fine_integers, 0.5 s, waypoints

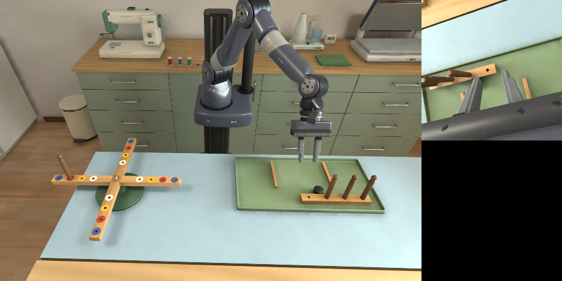R 590 306 169, 48 1 -87, 3 -100 0, 35. Base. Camera 1226 27 766, -77 -4 -64, -4 100 -1
59030,30587,16947,-30342,-415,-7842,3478,0,0,0

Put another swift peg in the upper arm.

60217,39053,14645,-30297,-440,-7853,3478,-1,-1,2
